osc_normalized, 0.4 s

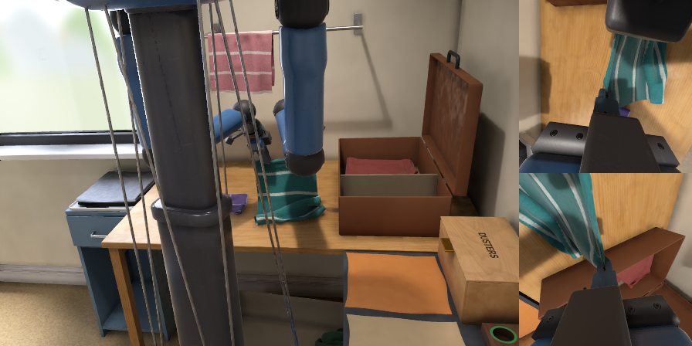R 500 -92 957, 45 -17 -88, 89 19 42, 3. L 469 50 957, 44 -10 -89, -89 -20 -42, 2. Base. Camera -895 -507 1516, 85 37 -38, 37 -93 -8

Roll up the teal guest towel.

[0.020, -0.006, 0.241, 0.043, -0.178, -0.008, 0.91, 0.018, 0.010, 0.245, 0.035, -0.171, -0.005, 0.90, 0.000, 0.000, 0.000]
